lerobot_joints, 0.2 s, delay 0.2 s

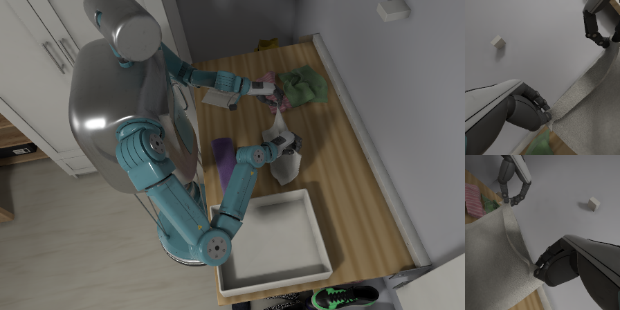R joints 28 46 -48 125 9 -51 32, 476 -143 986, 44 4 -90, 75 53 39, 1, tips 15 41 123, 21 58 125, 4 56 125. L joints 18 20 -43 122 -16 -67 41, 477 80 986, 46 -5 -89, -87 18 -46, 0, tips 17 -43 122, 23 -58 125, 4 -55 124. Torso joints 389. Base. Camera 252 -715 1915, 2 55 -84, 98 -19 -11
{"right_j1.pos": 27.8, "right_j2.pos": 46.0, "right_j3.pos": -48.0, "right_j4.pos": 124.8, "right_j5.pos": 9.3, "right_j6.pos": -51.4, "right_j7.pos": 31.9, "right_grip.pos": 1, "right_thumb_x.pos": 15.1, "right_thumb_y.pos": 41.2, "right_thumb_z.pos": 123.1, "right_index_x.pos": 20.8, "right_index_y.pos": 58.2, "right_index_z.pos": 125.4, "right_middle_x.pos": 4.1, "right_middle_y.pos": 56.1, "right_middle_z.pos": 124.6, "left_j1.pos": 17.8, "left_j2.pos": 20.5, "left_j3.pos": -43.0, "left_j4.pos": 122.2, "left_j5.pos": -16.2, "left_j6.pos": -66.8, "left_j7.pos": 40.8, "left_grip.pos": 0, "left_thumb_x.pos": 17.5, "left_thumb_y.pos": -43.2, "left_thumb_z.pos": 122.3, "left_index_x.pos": 22.6, "left_index_y.pos": -58.2, "left_index_z.pos": 125.0, "left_middle_x.pos": 4.0, "left_middle_y.pos": -54.5, "left_middle_z.pos": 123.6, "t1.pos": 389.1, "forward.pos": 0.0, "left.pos": 0.0, "turn_left.pos": 0.0}

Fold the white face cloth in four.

{"right_j1.pos": 27.8, "right_j2.pos": 46.0, "right_j3.pos": -47.9, "right_j4.pos": 124.8, "right_j5.pos": 9.2, "right_j6.pos": -51.5, "right_j7.pos": 31.9, "right_grip.pos": 0, "right_thumb_x.pos": 17.8, "right_thumb_y.pos": 60.6, "right_thumb_z.pos": 114.7, "right_index_x.pos": 20.5, "right_index_y.pos": 43.5, "right_index_z.pos": 119.0, "right_middle_x.pos": 4.0, "right_middle_y.pos": 50.2, "right_middle_z.pos": 122.0, "left_j1.pos": 17.8, "left_j2.pos": 20.5, "left_j3.pos": -43.0, "left_j4.pos": 122.2, "left_j5.pos": -16.3, "left_j6.pos": -66.8, "left_j7.pos": 40.9, "left_grip.pos": 0, "left_thumb_x.pos": 18.0, "left_thumb_y.pos": -59.5, "left_thumb_z.pos": 115.0, "left_index_x.pos": 19.9, "left_index_y.pos": -44.1, "left_index_z.pos": 119.6, "left_middle_x.pos": 4.3, "left_middle_y.pos": -50.3, "left_middle_z.pos": 121.5, "t1.pos": 389.1, "forward.pos": -0.1, "left.pos": 0.0, "turn_left.pos": 0.0}
